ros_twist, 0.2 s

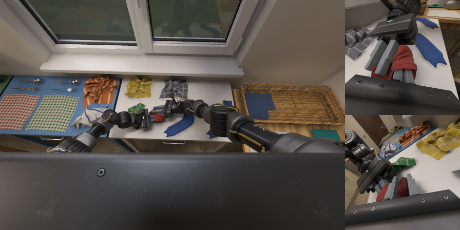R 514 111 839, 7 94 -32, 94 -17 -29, 24. L 467 83 821, 25 -87 -43, -96 -17 -22, 4. Base. Head 0 64. Camera 110 1 1603, 44 0 -90, 0 -100 0

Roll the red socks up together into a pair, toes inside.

right_twist: {linear: {x: 0.008, y: -0.023, z: 0.078}, angular: {x: -0.31, y: -0.15, z: 0.20}}
right_gripper: {position: 0.027}
left_twist: {linear: {x: 0.000, y: 0.000, z: 0.000}, angular: {x: 0.00, y: 0.00, z: 0.00}}
left_gripper: {position: 0.005}
cmd_vel: {linear: {x: 0.000, y: 0.000}, angular: {z: 0.00}}
head: {pan: 0.00, tilt: 0.00}
